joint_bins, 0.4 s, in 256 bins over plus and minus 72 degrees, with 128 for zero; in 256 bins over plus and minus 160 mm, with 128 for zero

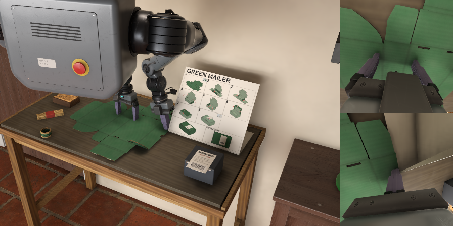R joints 73 7 -124 64 -66 -4 -10, 463 -150 42, -8 -26 -96, -28 -92 27, 0. L joints 32 -1 -27 50 -50 -72 54, 528 63 30, 1 -2 -100, -32 -95 1, 92. Torso joints 572. Base. Camera -844 -468 927, 83 19 -52, 24 -97 2

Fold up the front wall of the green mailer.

128 128 128 128 128 128 128 0 128 128 128 128 128 128 128 255 128 128 128 128
